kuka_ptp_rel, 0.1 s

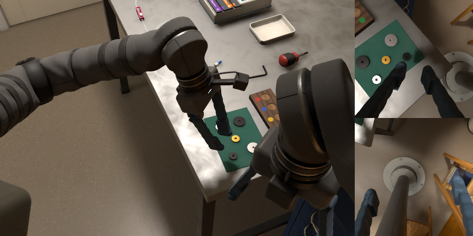R joints 106 37 -81 118 -113 124 -150, 400 -115 276, 0 0 -100, 19 -98 0, 124. L joints 51 36 -46 107 -147 115 -54, 534 122 84, 12 -36 -93, -94 -34 1, 26. Camera 140 -214 847, 38 46 -80, 75 -67 -3

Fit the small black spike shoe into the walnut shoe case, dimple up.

L: PTP_REL {A1 4.44, A2 -1.80, A3 -6.03, A4 -3.55, A5 0.62, A6 0.53, A7 0.71}
